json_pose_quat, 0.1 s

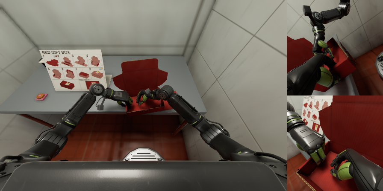R 444 31 852, -26 49 -84, 92 38 -6, 3, tips 15 37 125, 24 56 125, 7 56 125, -10 41 66, -21 39 60. L 426 109 844, 3 -18 -98, -12 98 -18, 11, tips 15 -30 125, 23 -58 124, 6 -54 123, -10 -44 55, -22 -42 51. Base. Head 0 54. Camera 94 1 1406, 59 0 -80, 0 -100 0
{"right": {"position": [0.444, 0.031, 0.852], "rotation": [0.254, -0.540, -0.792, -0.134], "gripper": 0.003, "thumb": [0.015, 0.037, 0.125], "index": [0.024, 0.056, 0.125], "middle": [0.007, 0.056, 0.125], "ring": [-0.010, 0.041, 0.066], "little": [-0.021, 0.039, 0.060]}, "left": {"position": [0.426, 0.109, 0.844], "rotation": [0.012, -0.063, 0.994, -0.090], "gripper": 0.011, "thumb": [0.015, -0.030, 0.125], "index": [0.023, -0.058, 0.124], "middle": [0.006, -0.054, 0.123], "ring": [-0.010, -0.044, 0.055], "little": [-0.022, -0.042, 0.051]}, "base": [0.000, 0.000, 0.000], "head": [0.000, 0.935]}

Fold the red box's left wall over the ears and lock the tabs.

{"right": {"position": [0.445, 0.031, 0.851], "rotation": [0.254, -0.540, -0.791, -0.133], "index": [0.024, 0.056, 0.126], "middle": [0.007, 0.055, 0.125], "ring": [-0.010, 0.041, 0.065]}, "left": {"position": [0.425, 0.109, 0.839], "rotation": [0.005, -0.064, 0.994, -0.092], "gripper": 0.000, "thumb": [0.016, -0.043, 0.120], "index": [0.023, -0.059, 0.124], "ring": [-0.011, -0.043, 0.056], "little": [-0.021, -0.041, 0.051]}}
